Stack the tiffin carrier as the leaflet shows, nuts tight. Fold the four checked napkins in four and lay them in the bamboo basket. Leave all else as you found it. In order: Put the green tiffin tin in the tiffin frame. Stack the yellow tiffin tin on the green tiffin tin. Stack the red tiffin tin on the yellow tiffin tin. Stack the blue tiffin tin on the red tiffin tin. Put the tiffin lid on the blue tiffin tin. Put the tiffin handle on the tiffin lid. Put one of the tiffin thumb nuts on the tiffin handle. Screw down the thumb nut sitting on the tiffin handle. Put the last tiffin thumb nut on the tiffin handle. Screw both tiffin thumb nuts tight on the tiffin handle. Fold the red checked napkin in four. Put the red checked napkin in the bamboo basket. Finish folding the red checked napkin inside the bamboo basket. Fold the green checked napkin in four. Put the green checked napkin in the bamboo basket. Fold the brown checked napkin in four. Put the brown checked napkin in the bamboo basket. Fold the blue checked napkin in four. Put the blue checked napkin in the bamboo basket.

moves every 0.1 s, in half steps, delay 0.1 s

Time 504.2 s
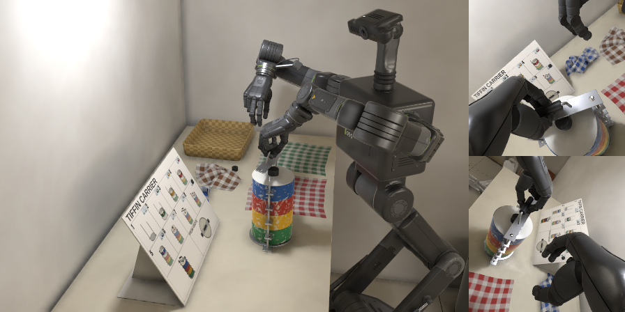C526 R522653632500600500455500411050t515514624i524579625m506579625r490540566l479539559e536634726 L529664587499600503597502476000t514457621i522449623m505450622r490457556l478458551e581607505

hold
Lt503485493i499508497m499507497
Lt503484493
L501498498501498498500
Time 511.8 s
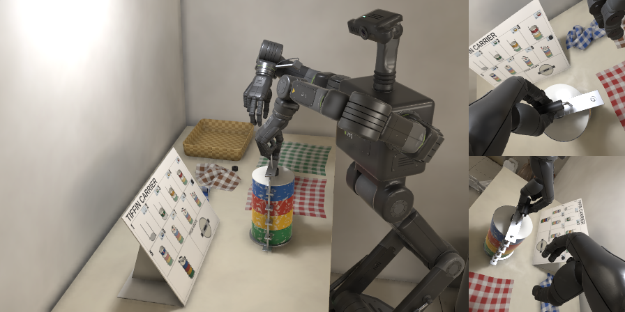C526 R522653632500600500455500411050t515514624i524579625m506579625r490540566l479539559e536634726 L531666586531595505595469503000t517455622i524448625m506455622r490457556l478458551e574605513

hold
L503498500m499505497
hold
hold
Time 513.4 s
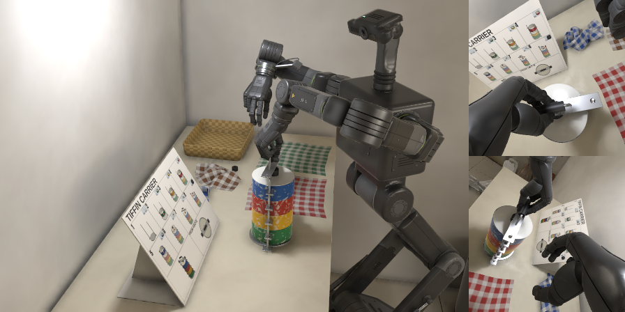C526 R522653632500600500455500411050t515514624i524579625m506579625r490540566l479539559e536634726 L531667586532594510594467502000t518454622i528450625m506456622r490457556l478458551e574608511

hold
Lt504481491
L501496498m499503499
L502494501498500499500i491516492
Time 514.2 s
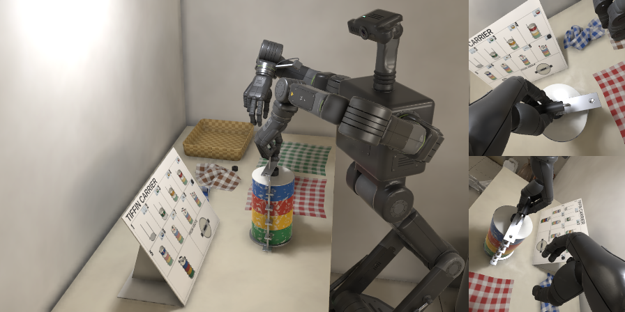C526 R522653632500600500455500411050t515514624i524579625m506579625r490540566l479539559e536634726 L530666587534594508594466504000t517453621i525448625m504457622r490457556l478458551e574607512

L505496497503494500500
L505498497503494500500i496517492
L505496497503494500500
L505498497503494500500
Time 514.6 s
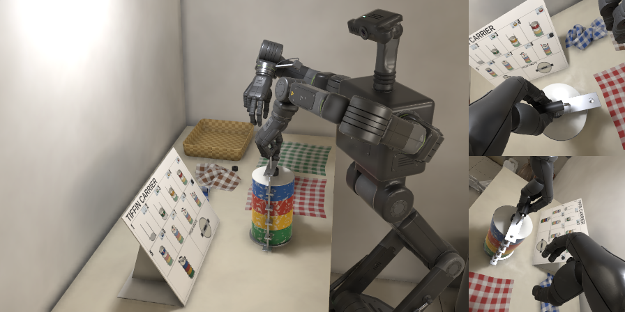C526 R522653632500600500455500411050t515514624i524579625m506579625r490540566l479539559e536634726 L531666586534593511594465507000t517453621i522447626m506456622r490457556l478458551e574607512

L505496497503496500500
L505498497
hold
hold
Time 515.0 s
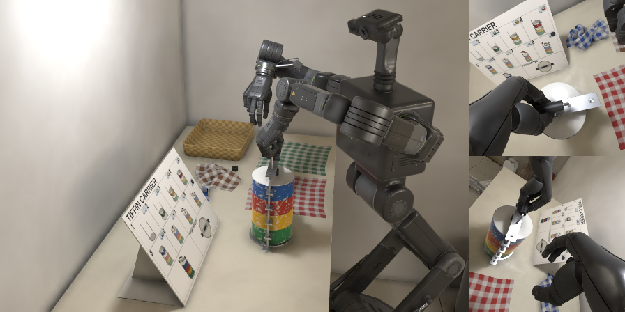C526 R522653632500600500455500411050t515514624i524579625m506579625r490540566l479539559e536634726 L532666586534593513593465509000t517453621i521447626m506456622r490457556l478458551e575607511

hold
hold
L500498500503502500500t506482491
hold
hold
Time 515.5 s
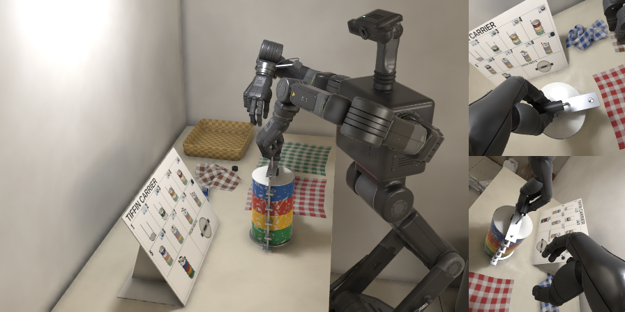C526 R522653632500600500455500411050t515514624i524579625m506579625r490540566l479539559e536634726 L531666586534593514593465507000t517453621i521447626m506456622r490457556l478458551e575607511

hold
L501500498500502500500
L501500498503504500500
Lm500503499
hold
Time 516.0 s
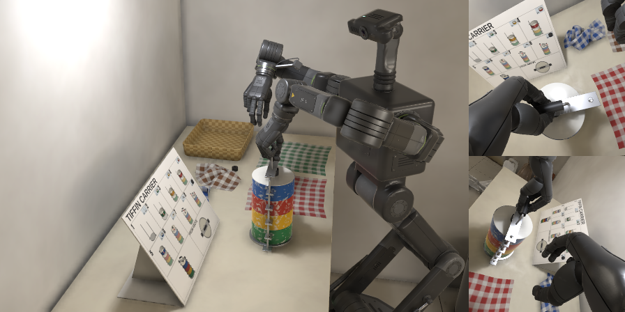C526 R522653632500600500455500411050t515514624i524579625m506579625r490540566l479539559e536634726 L531666586535593514593464505000t517453621i521447626m506456622r490457556l478458551e575608510

hold
Li498518492
Lm499504498
L501500498
Lt505482491e503494500
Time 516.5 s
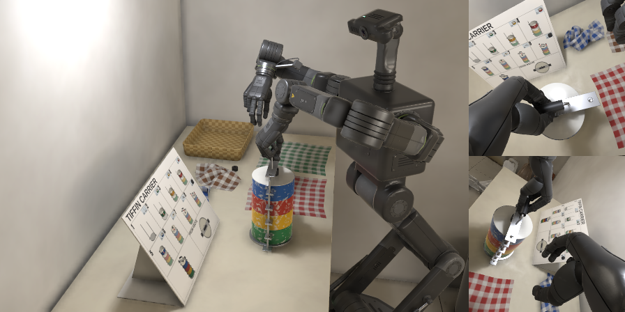C526 R522653632500600500455500411050t515514624i524579625m506579625r490540566l479539559e536634726 L531666586535593514593464505000t517453622i522446626m506456622r490457556l478458551e575608510

hold
L503500500503502500500
L503500500t504482491
hold
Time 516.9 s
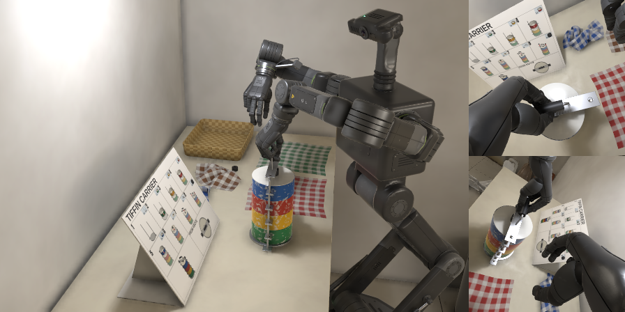C526 R522653632500600500455500411050t515514624i524579625m506579625r490540566l479539559e536634726 L531667587535592515593464504000t517453622i522446626m506456622r490457556l478458551e575608510

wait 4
L501498498
hold
hold
L501500498
hold
hold
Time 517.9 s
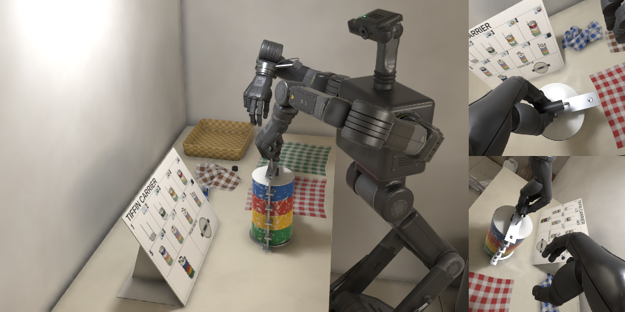C526 R522653632500600500455500411050t515514624i524579625m506579625r490540566l479539559e536634726 L531667587535592515593464504000t517453622i522446626m506456622r490457556l478458551e575608510

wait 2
L501500498m499505497
hold
Lt503482491
L504500498
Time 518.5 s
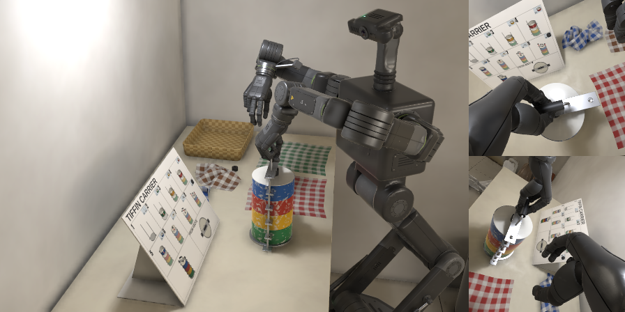C526 R522653632500600500455500411050t515514624i524579625m506579625r490540566l479539559e536634726 L531667587535592515593464504000t518453622i522446626m507456622r490457556l478458551e575608510

hold
L501500498
L501500498
hold
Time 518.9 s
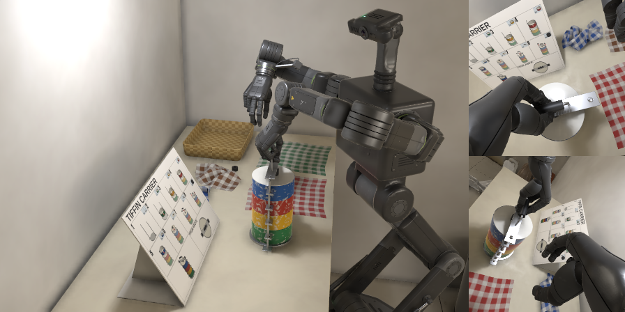C526 R522653632500600500455500411050t515514624i524579625m506579625r490540566l479539559e536634726 L531668586535592515593464504000t517453622i522446626m506456622r490457556l478458551e575609510

hold
L501500498
hold
hold
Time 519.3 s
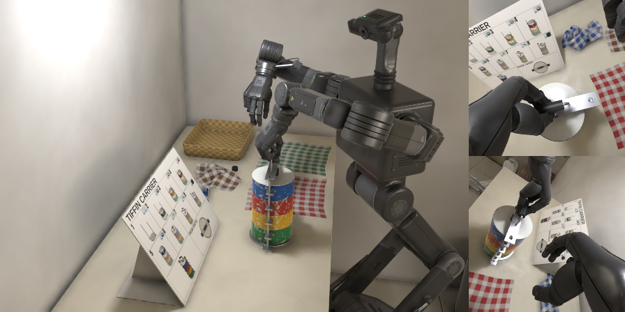C526 R522653632500600500455500411050t515514624i524579625m506579625r490540566l479539559e536634726 L531668586535592515593464504000t517453622i522446626m506456622r490457556l478458551e575609510

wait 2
L504500498
L503502497503500500500
L503502497504500498500
L501502496506500499500
